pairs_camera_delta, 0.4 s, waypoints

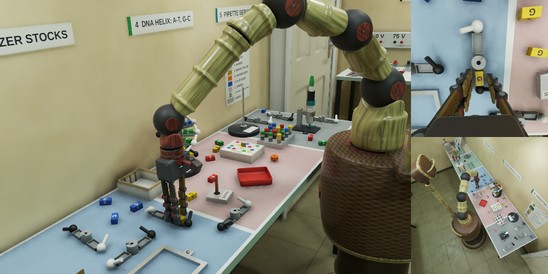R -78 215 1049, 6 93 35, 56 -32 76, 31. Base. Camera 603, -5 -93 -35

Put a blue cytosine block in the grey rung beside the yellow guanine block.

position x=-54 y=-74 z=+6 rotation rx=-1.8 ry=-25.5 rz=-9.2
